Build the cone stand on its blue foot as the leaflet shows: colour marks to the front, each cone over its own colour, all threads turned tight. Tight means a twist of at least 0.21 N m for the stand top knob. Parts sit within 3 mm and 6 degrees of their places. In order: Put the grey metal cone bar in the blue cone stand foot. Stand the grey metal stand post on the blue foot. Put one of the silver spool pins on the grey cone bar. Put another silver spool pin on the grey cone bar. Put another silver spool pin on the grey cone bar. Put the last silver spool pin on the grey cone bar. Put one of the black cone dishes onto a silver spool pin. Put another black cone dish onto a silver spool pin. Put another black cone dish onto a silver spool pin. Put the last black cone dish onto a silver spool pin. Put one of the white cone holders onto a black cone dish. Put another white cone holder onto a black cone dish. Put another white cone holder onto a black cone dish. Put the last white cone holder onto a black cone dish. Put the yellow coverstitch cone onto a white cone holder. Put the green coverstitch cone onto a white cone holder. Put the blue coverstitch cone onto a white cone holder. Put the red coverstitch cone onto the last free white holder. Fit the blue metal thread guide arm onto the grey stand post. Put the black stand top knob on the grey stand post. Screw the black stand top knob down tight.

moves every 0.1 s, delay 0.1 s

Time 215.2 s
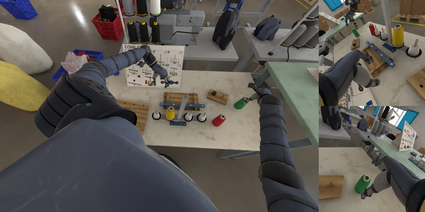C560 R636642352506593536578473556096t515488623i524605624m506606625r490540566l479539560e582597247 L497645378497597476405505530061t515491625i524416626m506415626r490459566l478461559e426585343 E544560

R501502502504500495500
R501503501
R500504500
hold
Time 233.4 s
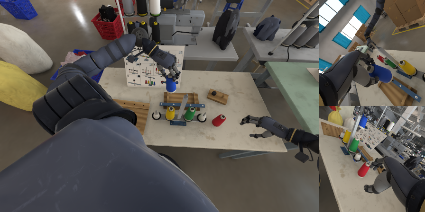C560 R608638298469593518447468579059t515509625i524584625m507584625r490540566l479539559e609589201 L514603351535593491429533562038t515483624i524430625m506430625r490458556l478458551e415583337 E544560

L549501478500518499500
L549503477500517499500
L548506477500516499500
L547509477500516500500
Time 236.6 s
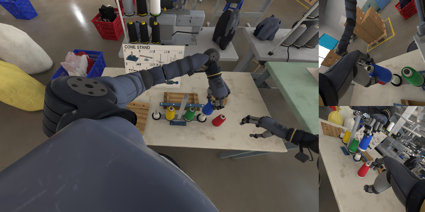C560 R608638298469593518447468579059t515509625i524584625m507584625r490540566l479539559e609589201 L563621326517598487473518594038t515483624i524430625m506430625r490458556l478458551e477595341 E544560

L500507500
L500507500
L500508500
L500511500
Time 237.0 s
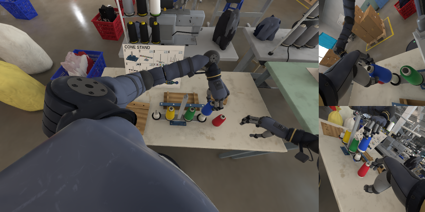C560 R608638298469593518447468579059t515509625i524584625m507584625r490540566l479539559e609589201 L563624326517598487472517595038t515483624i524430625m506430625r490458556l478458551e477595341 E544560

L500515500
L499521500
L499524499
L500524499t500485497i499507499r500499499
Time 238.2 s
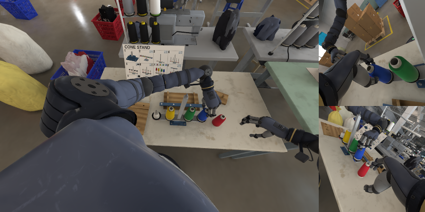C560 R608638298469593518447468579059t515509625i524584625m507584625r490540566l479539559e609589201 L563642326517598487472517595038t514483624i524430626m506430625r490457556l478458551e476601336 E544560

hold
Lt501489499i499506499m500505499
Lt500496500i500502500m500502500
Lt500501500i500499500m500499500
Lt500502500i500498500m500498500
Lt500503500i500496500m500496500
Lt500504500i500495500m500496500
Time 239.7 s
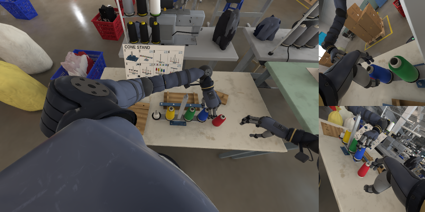C560 R608638298469593518447468579059t515509625i524584625m507584625r490540566l479539559e609589201 L563642326517598487472517595061t515491624i524416626m506416626r490459564l478461558e476601336 E544560

L500481500500499500500
L500477500500495500500r500501501l500500501
L500478499500490501500r500501501e489495507
L500480497501486502500
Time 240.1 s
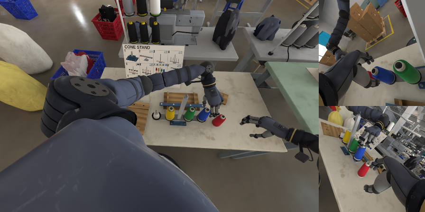C560 R608638298469593518447468579059t515509625i524584625m507584625r490540566l479539559e609589201 L563635326517598488469517594060t515491624i524416626m506416626r490459566l478461559e475599338 E544560

L501482495501483502500
L502485493500482501500
L503486493500482501500
L504487491501482502500
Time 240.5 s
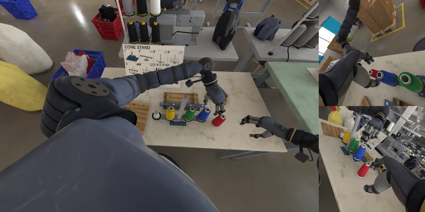C560 R608638298469593518447468579059t515509625i524584625m507584625r490540566l479539559e609589201 L563627324517598493447515584060t515491624i524416626m506416626r490460566l478461559e469599339 E544560

L504488491501481502500
L505490490500482502500
L506491489500482502500
L507493489500482502500
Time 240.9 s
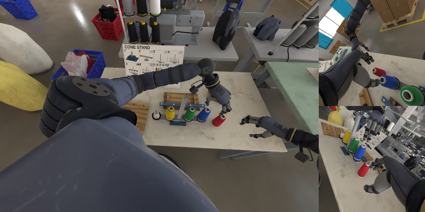C560 R608638298469593518447468579059t515509625i524584625m507584625r490540566l479539559e609589201 L565622320515599499426512566060t515491624i524416626m506416626r490460566l478461559e467600339 E544560

L508494489500482501500
L509496489500482501500
L510498490500482502500
L511500491499482502500
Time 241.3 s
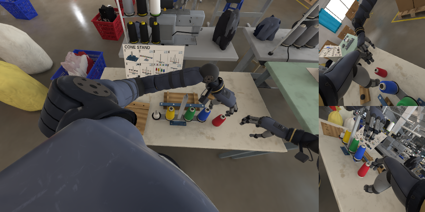C560 R608638298469593518447468579059t515509625i524584625m507584625r490540566l479539559e609589201 L569620315512599503409510540060t515491624i524416626m506416626r490460566l478461559e470603336 E544560

L511502492499481502500
L511505493500481502500
L512507495500482501500
L512508498499482501500
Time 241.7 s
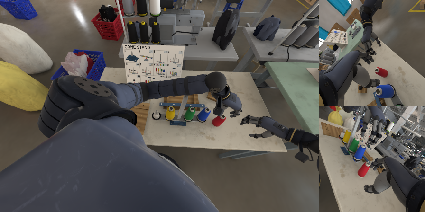C560 R608638298469593518447468579059t515509625i524584625m507584625r490540566l479539559e609589201 L573621312508600504402507516060t515491624i524416626m506416626r490460566l478461559e475606332 E544560

L512509499499482502500
L512510500499482502500
L511511502499482501500
L510512504499482501500
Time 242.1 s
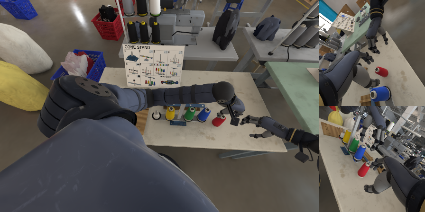C560 R608638298469593518447468579059t515509625i524584625m507584625r490540566l479539559e609589201 L579625312504600504401505488060t515491624i524416626m506416626r490460566l478461559e481609325 E544560

L510512505499482501500
L510513507499482501500
L510515508499482501500
L510516509499482501500
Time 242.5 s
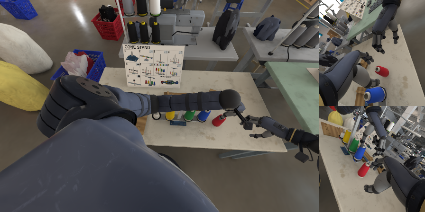C560 R608638298469593518447468579059t515509625i524584625m507584625r490540566l479539559e609589201 L583630314502600503408503461060t515491624i524416626m506416626r490460566l478461559e486612319 E544560

L510516511499482501500
L509516512499484500500
L508516511499486500500
L505514509499489500500
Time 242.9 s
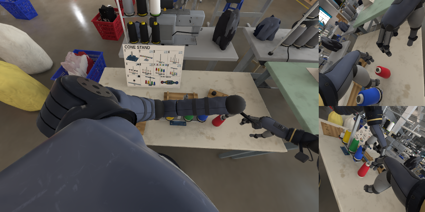C560 R608638298469593518447468579059t515509625i524584625m507584625r490540566l479539559e609589201 L587638319500600501421500438060t515491624i524416626m506416626r490460566l478461559e491613313 E544560

L503511507500492500500
L502508503
L501506501500499500500
hold
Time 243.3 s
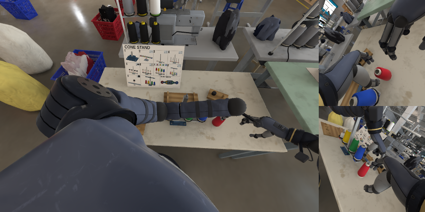C560 R608638298469593518447468579059t515509625i524584625m507584625r490540566l479539559e609589201 L589643321499600500430499429060t515491624i524416626m506416626r490460566l478461559e493613310 E544560

hold
L499500500
hold
hold
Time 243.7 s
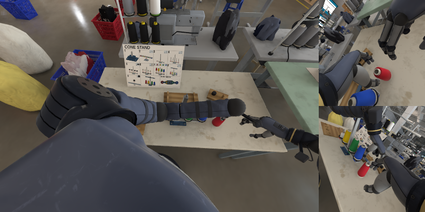C560 R608638298469593518447468579059t515509625i524584625m507584625r490540566l479539559e609589201 L589644322499600500430499429060t515491624i524416626m506416626r490460566l478461559e493613310 E544560

hold
L500507500
L499515500
L499519500
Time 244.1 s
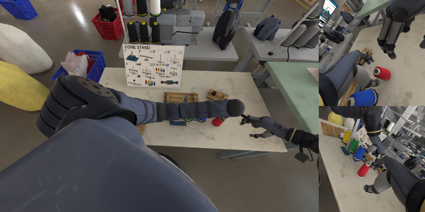C560 R608638298469593518447468579059t515509625i524584625m507584625r490540566l479539559e609589201 L589646322499600500430499429060t515491624i524416626m506416626r490460566l478461559e493613310 E544560

L500519501
L500515500
L499511499
L500508499
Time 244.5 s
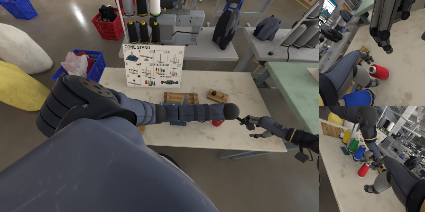C560 R608638298469593518447468579059t515509625i524584625m507584625r490540566l479539559e609589201 L589653322499600500430499429060t515491624i524416626m506416626r490460566l478461559e491615308 E544560

L500505500
L500502500
hold
hold
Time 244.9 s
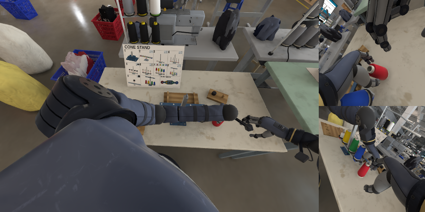C560 R608638298469593518447468579059t515509625i524584625m507584625r490540566l479539559e609589201 L589655322499600500430499429060t515491624i524416626m506416626r490460566l478461559e491615308 E544560

hold
Lt500495500i500504500m500505500
hold
Lt500495500i500504500m500505500
Lt500496500i500505500m500505500
Lt500496500i500506500m500506500
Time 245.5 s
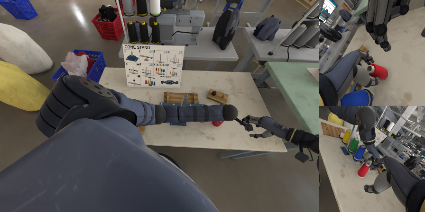C560 R608638298469593518447468579059t515509625i524584625m507584625r490540566l479539559e609589201 L589655322499600500430499429051t515486625i524420626m506421626r490460566l478461559e491615308 E544560

Lt500496500i500506500m500506500
Lt500496500i500506500m500506500
Lt500496500i500507500m500506500
Lt500501500i500507500m500503500
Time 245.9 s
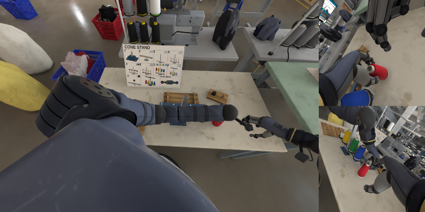C560 R608638298469593518447468579059t515509625i524584625m507584625r490540566l479539559e609589201 L589655322499600500430499429041t515483625i524427626m506427626r490460566l478461559e491615308 E544560

Lt500497499i499502499m500502499
Lt500490498i499503498m500503498r500500498l501500499
Lt501483497i499504498m500505498r500500497l501500497
L499494500500501500500t501484497i499506499m500506498
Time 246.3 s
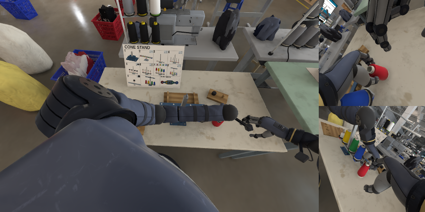C560 R608638298469593518447468579059t515509625i524584625m507584625r490540566l479539559e609589201 L589655322499600500430499429039t515482624i524429625m506429625r490460565l479461559e491615308 E544560

L499485499500502500500i499508499m500507498r500500497l501500497
L495475495500505500500t501486498r500500497l501500497
L489466489500510500500
L482462484500514500500r500500497l500500498e486499515
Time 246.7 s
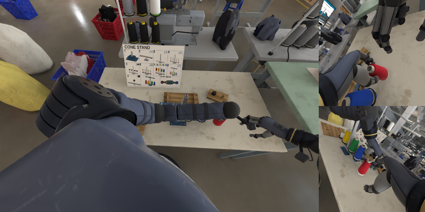C560 R608638298469593518447468579059t515509625i524584625m507584625r490540566l479539559e609589201 L587647320499600500426499433038t515481624i524429625m506429625r490460561l479461555e490615309 E544560

L476462481500517500500l500500498e482498518
L472465482500518500500
L470469484500518500500r500499498l500499498e480495521
L469473487499519501500e480493524
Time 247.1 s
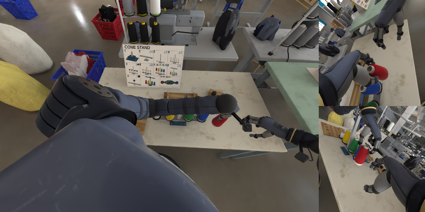C560 R608638298469593518447467579059t515509625i524584625m507584625r490540566l479539559e609589201 L577631312500600500411501454038t515481624i524429625m506429625r490460559l479461553e483614316 E544560

L469475489499519501500e480493521
L469476492499518500500r499499498l500499499
L468478494499518501500
L468480495500519501500
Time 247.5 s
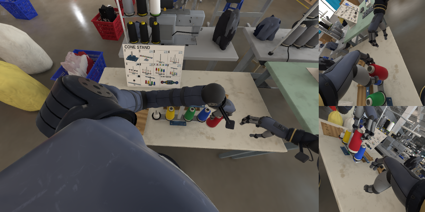C560 R608638298469593518447468579059t515509625i524584625m507584625r490540566l479539559e609589201 L563620308500600500402500480038t515481624i524429625m506429625r490459557l479459551e474611325 E544560

L468481497500518500500r500498499l500499500
L467482500499518500500
L467484502499518501500
L467486503499518501500
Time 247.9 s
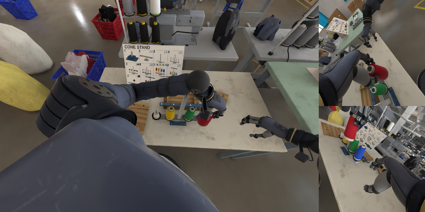C560 R608638298469593518447467579059t515509625i524584625m507584625r490540566l479539559e609589201 L549612307500600500400500508038t515481624i524429625m506429625r490457556l478458551e463607332 E544560

L466487505499519500500
L466488507499519500500
L466490508500518500500
L465492510500518501500
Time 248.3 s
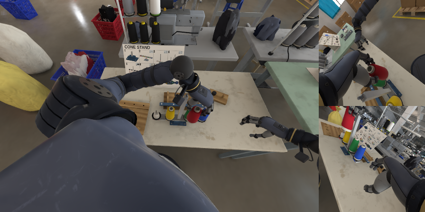C560 R608638298469593518447467579059t515509625i524584625m507584625r490540566l479539559e609589201 L534607309500600500406500535038t515481624i524429625m506429625r490457556l478458551e449601338 E544560

L464493511499518501500
L464495513499518500500
L464498515499518500500
L463501517500518501500e464480497
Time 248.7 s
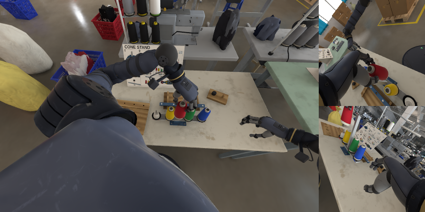C560 R608638298469593518447467579059t515509625i524584625m507584625r490540566l479539559e609589201 L518604314500600500419500559038t515481624i524429625m506429625r490457556l478458551e432592341 E544560

L462503518500518501500e465480494
L462508520499518501500e466478493
L461514522500518500500e467479490
L464520521500516500500e473484489
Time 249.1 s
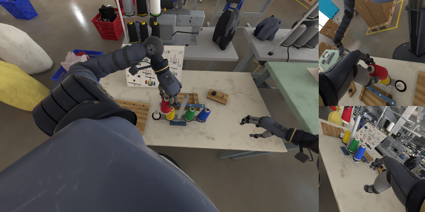C560 R608638298469593518447467579059t515509625i524584625m507584625r490540566l479539559e609589201 L502607323500600500439500579038t515481624i524429625m506429625r490457556l478458551e416582339 E544560

L471525517500514501500e483489492
L481525512500511501500
L491521507500507501500
L497515503500504501500
